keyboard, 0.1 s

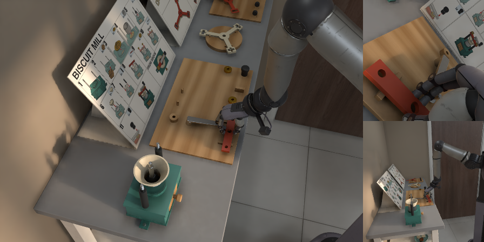R 135 866 636, -1 100 0, -96 -1 27, 19, tips 13 21 104, 21 53 106, 5 53 105, -9 34 52. Base. Camera 893, 0 79 61, 100 1 0

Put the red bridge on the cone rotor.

> a1 r2 x15 ring 0 0 -1
